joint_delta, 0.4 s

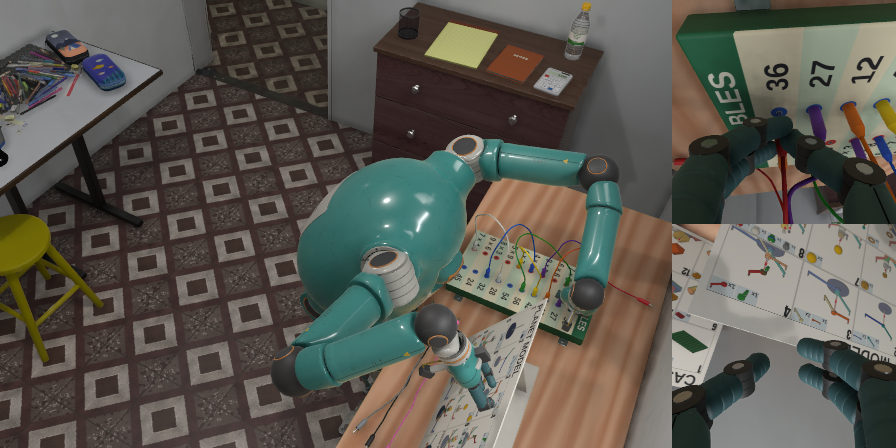R joints 147 131 -77 123 117 -93 -91, 369 -400 1080, 46 21 -86, -49 87 -5, 21, tips 0 -20 145, 12 18 146, -12 19 147. L joints 133 35 -105 94 -75 98 -105, 463 105 826, -7 55 -83, -99 7 13, 0, tips 0 5 144, 12 -2 144, -12 -12 147. Torso joints 357. Base. Camera 425 -1097 2193, -33 61 -72, 88 48 0

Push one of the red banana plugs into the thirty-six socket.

R500500500500500500500499t500501500i500500500m500500500 L494497497498495495502500t500493497i500503498m500513495
